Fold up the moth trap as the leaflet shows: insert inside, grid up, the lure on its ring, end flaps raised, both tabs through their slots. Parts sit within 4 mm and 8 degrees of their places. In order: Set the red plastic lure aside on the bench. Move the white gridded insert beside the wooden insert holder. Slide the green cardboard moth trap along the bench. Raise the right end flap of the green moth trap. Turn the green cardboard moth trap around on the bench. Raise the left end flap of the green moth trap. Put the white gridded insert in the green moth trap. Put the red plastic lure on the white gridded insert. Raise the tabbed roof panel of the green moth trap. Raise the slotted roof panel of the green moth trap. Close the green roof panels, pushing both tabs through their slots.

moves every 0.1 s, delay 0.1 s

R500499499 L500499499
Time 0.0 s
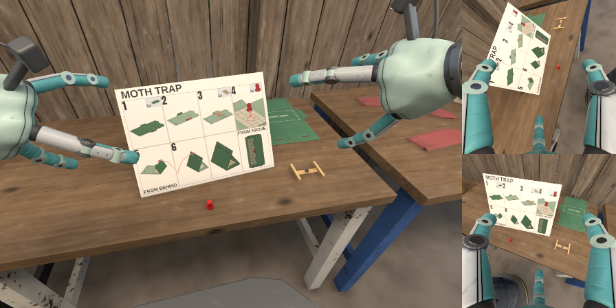C539 R545540337457554572589540522142t500418647i571541647m429541647e628547300 L452548321546565561578503438142t500582647i571459647m429459647e370549268

Rt500508503i497498502m503498502
Rt500537510i482491507m517490507
Rt500569507i462482510m536479510
Rt500592489i451476507m547472507
Rt500579476i457479502m543475502
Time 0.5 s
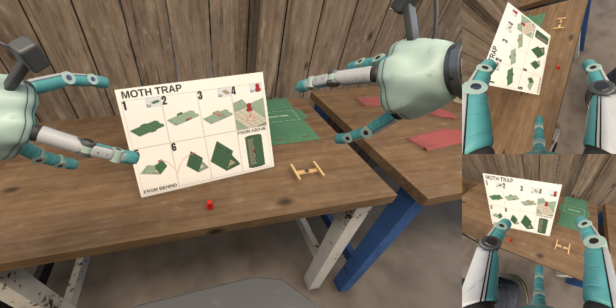C539 R545540337457554572589540522103t500452656i556534653m443533653e628547300 L452548321546565561578503438142t500582647i571459647m429459647e370549268

Rt500547478m527484499
Rt500518488i494498500m505497500
Rt500505496i497498499m502499499
Rt500494503i493494491m506496492
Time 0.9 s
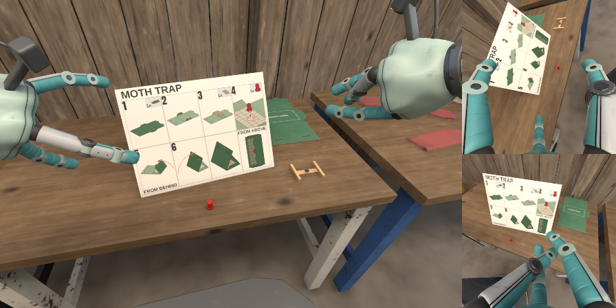C539 R545540337457554572589540522031t500529634i516514656m482510656e628547300 L452548321546565561578503438142t500582647i571459647m429459647e370549268

Rt500482510i494493474m507496474
Rt500475512i499495458m504498458
Rt500480509i506500463m494504462
Rt500484508i505504477
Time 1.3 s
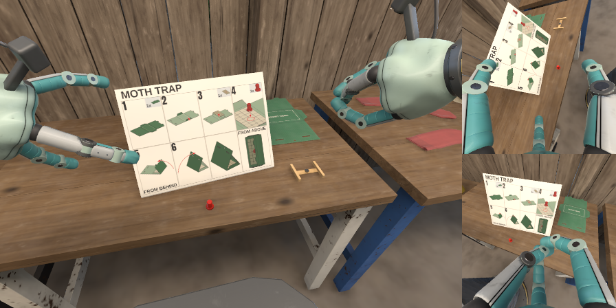C539 R545540337457554572589540522011t500520639i508506640m491504641e628547300 L452548321546565561578503438142t500582647i571459647m429459647e370549268

Rt500490505i502504488m498503490
Rt500493502i503502496m498502497
Rt500495501m499501498
R499502505497501502500 L497502499496495496500
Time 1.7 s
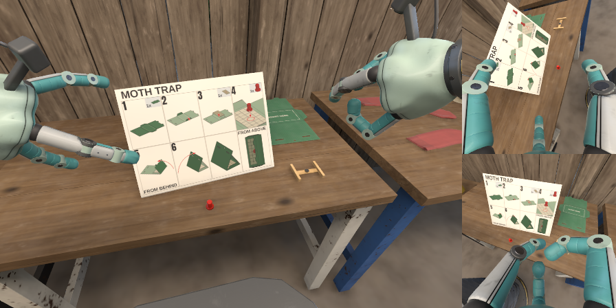C539 R545540337457554572589540522011t500504646i516509610m484509610e628547300 L452548321546565561578503438142t500582647i571459647m429459647e370549268

R498507514493503506500 L494507501490486489500
R498517530486506510500 L490512502484478482500
R497527544479509515500 L488516503480472478500
R498536556475512517500 L487518503479470476500
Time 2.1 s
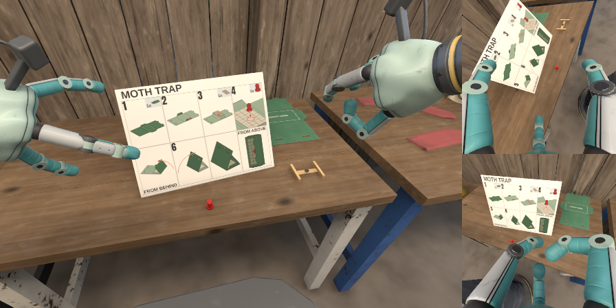C539 R545542340456556571588544519009t500500646i516509609m483509608e627550301 L451549322545565561583494444142t500582647i571459647m429459647e369551268

R498542561473515518500 L487518504478469476500
R500546562474517517500 L487518503478469476500
R502550561475519515500 L487518502478468476500
R504553559477520513500 L486518502479467477500
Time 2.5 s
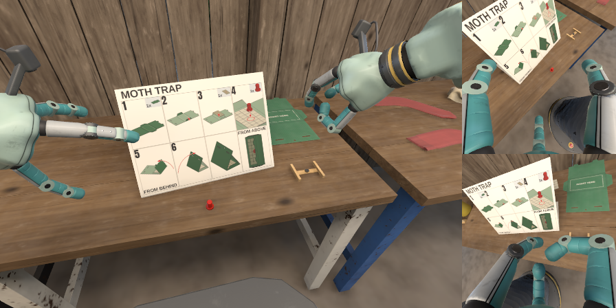C539 R544556360453567558576563488009t500500646i516509609m483510608e623559306 L446556323543569559589458485142t500582647i571459647m429459647e369557266

R505555557478521511500 L486519502479467477500
R507557555479522509500 L486518502479467477500
R508558552480523507500 L486519502479467477500
R510557548482523505500 L487519502479467477500e502519498
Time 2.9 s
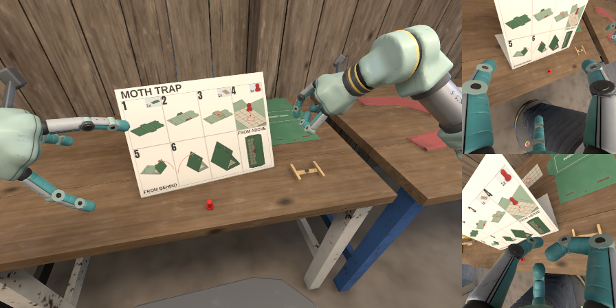C539 R546574379456575549561565455009t500500646i516509609m483510608e617567311 L441563324540572557572437529142t500582647i571459647m429459647e368562265

R511555543485522503500 L486519502480466478500e502520498
R511546535488518502500 L487519501480466478500e502521498
R509535525492514501500 L486519501481465479500e502519497
R506520515495509500500 L486519500481465479500e502519496
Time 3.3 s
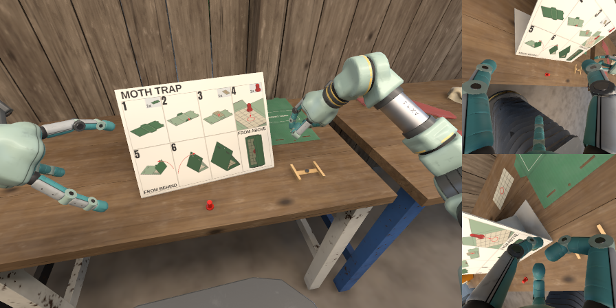C540 R549593394463582544544557430009t500500646i516509609m483510608e609573316 L437570325537575555537434566142t500582647i571459647m429459647e368568263

R503509507 L486519500481464479500
R501502502 L486520500481464479500
L486520500481464479500
L486520500482464480500
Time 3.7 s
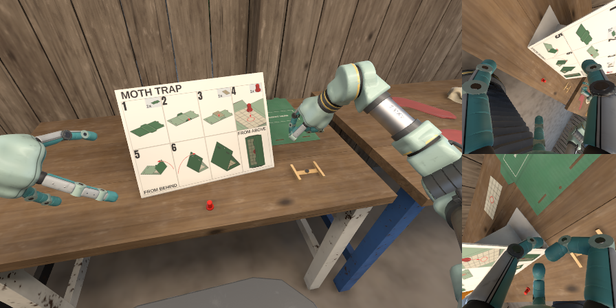C539 R551599398466584542538553424009t500500646i516509609m483510608e607575318 L432577325534578552491447585142t500582647i571459647m429459647e369575261

L485520500482464480500
L485520499482463481500
L485520499482463481500
L486520499483463481500
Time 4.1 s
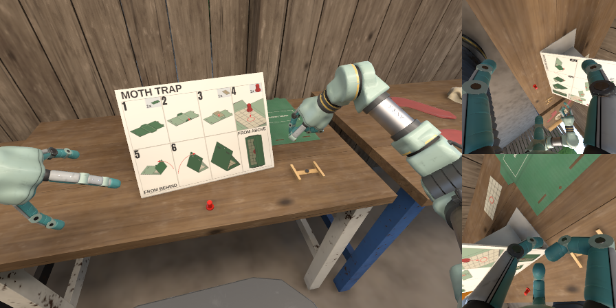C540 R551599398467584543538553424009t500500646i516509609m483510608e607575318 L427584326532581549447472580142t500582647i571459647m429459647e369580259

L486520499483462481500e506521497
L486520498483462482500
L486520497483462482500
L486519497485464484500
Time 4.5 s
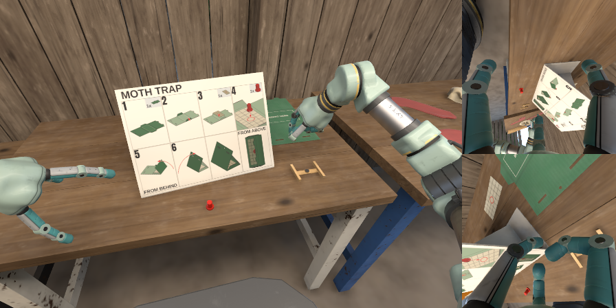C539 R551599398467584543538553424009t500500646i516509609m483510608e607575318 L423590326530583546418498557142t500582647i571459647m429459647e371586257

L487517497486467486500e500509492
L490512498490475490500e499504494
L494507499494485494500
L498502499
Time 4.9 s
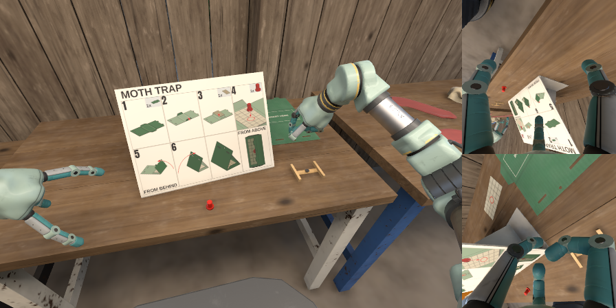C539 R551598398467584543538553424009t500500646i516509609m483510608e607575318 L418597325527586543404523515142t500582647i571459647m429459647e371590255

hold
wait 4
R500498498 L500498498
R500497498
hold
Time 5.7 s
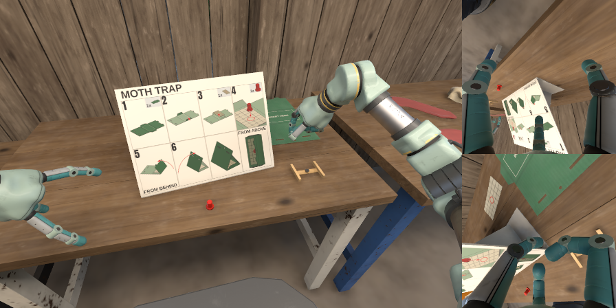C539 R551598398467584543538553424009t500500646i516509609m483510608e607575318 L418597325526587542404525509142t500582647i571459647m429459647e371590255

hold
hold
R499499500
R492504505
R485509511
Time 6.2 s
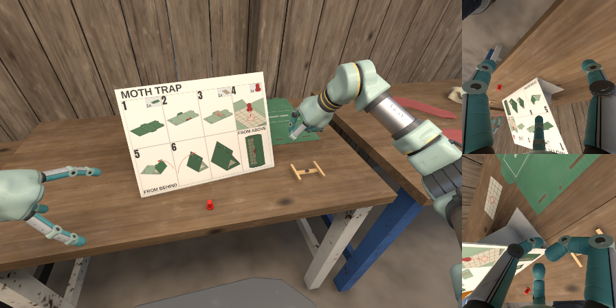C539 R551598398467584543538553424009t500500646i516509609m483510608e607575318 L418597325526587542404525509142t500582647i571459647m429459647e371590254

R477513515
R473513515
R471509508
R472505501
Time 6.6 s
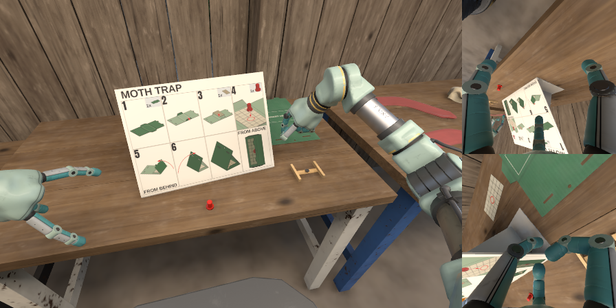C540 R545602402466584542538553424009t500500646i516509609m483510608e601576321 L418597325526587542404525509142t500582647i571459647m429459647e371590254

R476501496e484506507
R480499494e487506505
R480499494
R478499493
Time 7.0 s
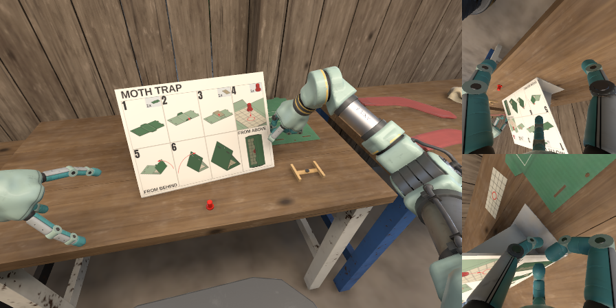C539 R536603402467584543538553424009t500500646i516509609m483510608e596578324 L418597325526587542404525509142t500582647i571459647m429459647e371590254

R470499491
R461498489
R454498487t500500501e478497510
R452498487e476495511
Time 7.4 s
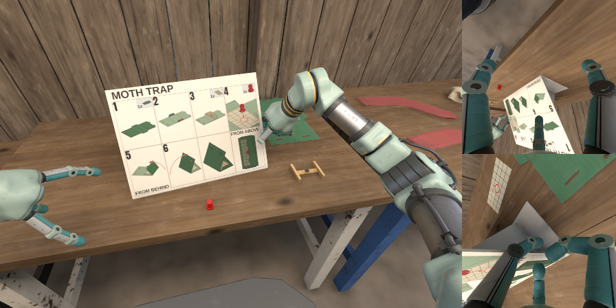C540 R527603400466584543538553424009t500500646i516509609m483510608e591579326 L418597325526587542404525509142t500582647i571459647m429459647e371590254

R451498486e477491511
R451499487e473492512
R452499487e471491512
R452499487e470491511
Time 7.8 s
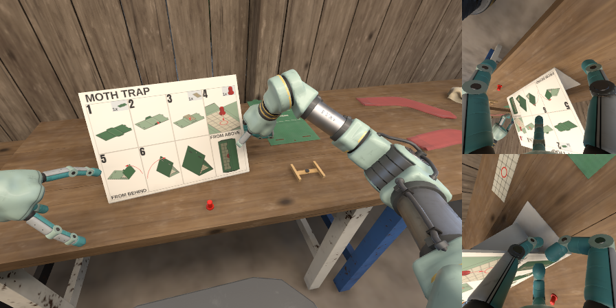C540 R512603396467584543538553424010t500500647i516509609m483510608e584576329 L418597325526587542404525509142t500582647i571459647m429459647e371590254

R452498487e469491510
R454498487e470490509
R461498489t500500499e473489508
R470498491e478491506
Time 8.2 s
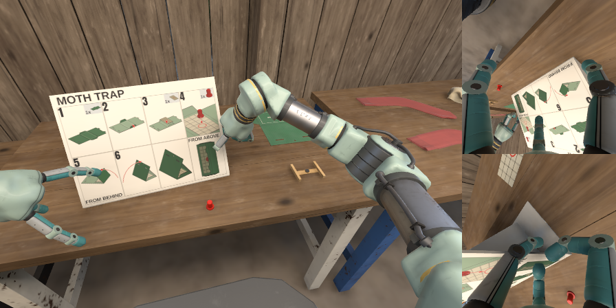C540 R496604392467584543538553424010t500500647i516509609m483510608e574573333 L418597324526587542404525509142t500582647i571459647m429459647e371590254

R481498494 L501498499
Rt500499500
hold
hold
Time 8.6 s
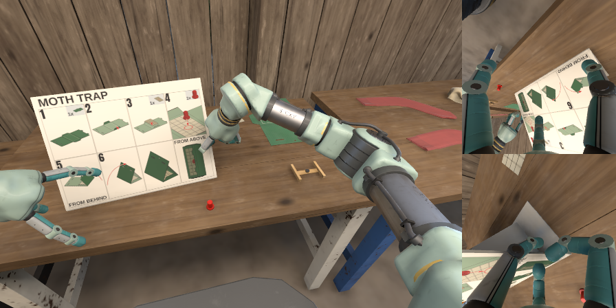C540 R488604390467584543538553424010t500500646i516509609m483510608e569571335 L418597324526587542404525509142t500582647i571459647m429459647e372590254

hold
Rt500500501
hold
R502499499
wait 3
R491499497
R481498494e484495503
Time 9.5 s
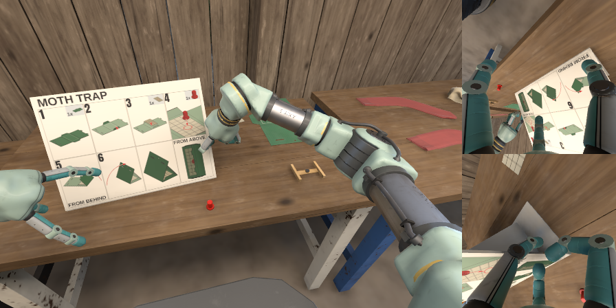C540 R488604390467584543538553424009t500500647i516509609m483510608e569571335 L418597324526587542404525509142t500582647i571459647m429459647e371590254

R467498490e473490505
R459498488e466490505
R454499487t500500499e462489504
R453498487e460487503
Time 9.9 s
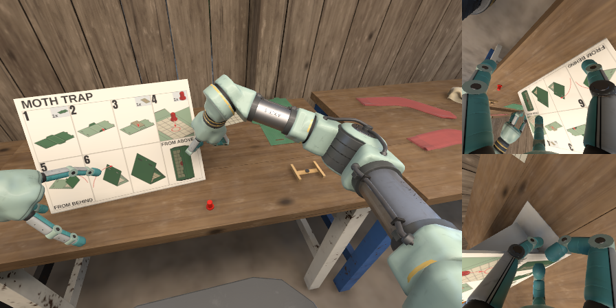C540 R477604387467584542538553424009t500500647i516509609m483510608e563568336 L418597324526587542404525509142t500582647i571459647m429459647e371590254

R453498487
R453498487e458490499
R452499486e457489497
R453498487
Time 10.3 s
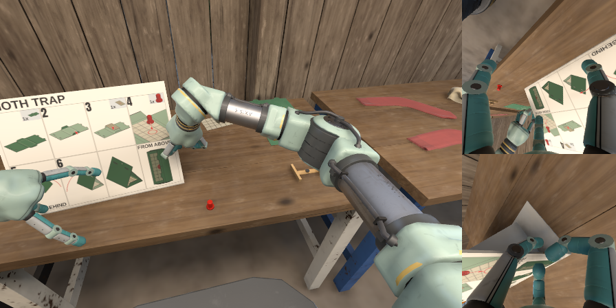C540 R462604383467584542538553424010t500500646i516509609m483510608e550564336 L418597324526587542404525509142t500582647i571459647m429459647e372590254

R452498487t500499501
R453498487
R454498487e455492488
R457498487e457491487
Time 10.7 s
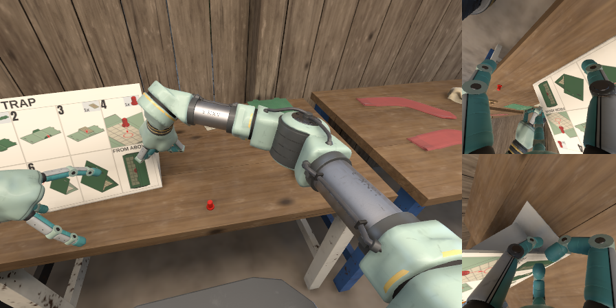C540 R448604380467584542538553424010t500500647i516509609m483510608e535562335 L418597324526587542404525509142t500582647i571459647m429459647e372590254

R464498489e461491488
R475499492t500501500
R494498497
R514496500
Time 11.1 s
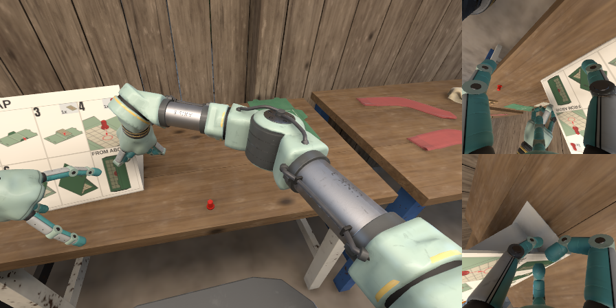C539 R435603377467584542538553424010t500500647i516509609m483510608e522558331 L418597325526587542404525509142t500582647i571459647m429459647e372590255

R528489493
R535483483
R531481477
R525483478
